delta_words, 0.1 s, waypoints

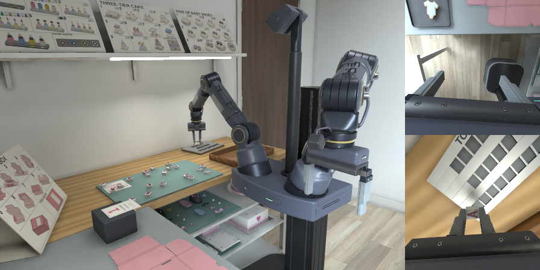R -51 458 1738, 0 100 0, 99 0 10, 25. L 274 287 563, 0 100 0, -56 0 83, 110. Base. Camera 1339, -1 23 97, 100 4 0

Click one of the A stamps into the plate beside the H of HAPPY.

R right 3 away 32 cw 10 close 25 L right 0 tipaway 0 B500500500
